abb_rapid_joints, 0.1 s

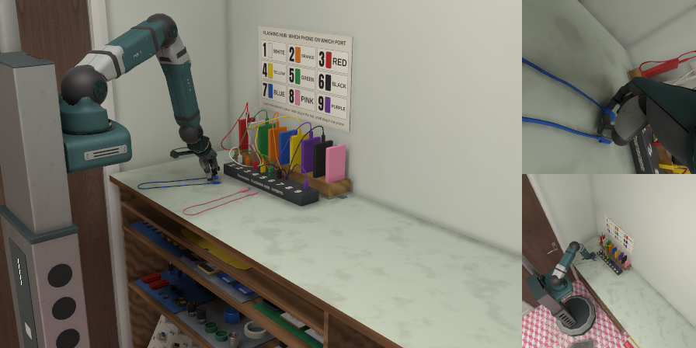R joints -24 65 100 -26 -23, 587 235 2, 20 -17 -97, 74 67 3, 4, tips 18 32 106, 19 60 108, 6 43 66. Torso joints 741. Base. Camera -550 -1573 732, 56 76 -32, 80 -60 -1
MoveAbsJ [-23.9,64.6,100.4,-26.3,-22.9], vmax, fine, tool0;
g_MoveTo 4.4;
Set_thumb [17.9,32.4,106.2];
Set_index [18.5,60.1,108.0];
Set_middle [6.3,43.5,66.5];
Set_torso [741.3];
Set_base [0.0,0.0,0.0];

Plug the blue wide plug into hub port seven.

MoveAbsJ [-24.0,64.2,100.7,-26.2,-22.9], vmax, fine, tool0;
g_MoveTo 0.0;
Set_thumb [17.9,36.4,104.2];
Set_index [18.5,55.1,105.0];
Set_middle [6.3,44.5,64.5];
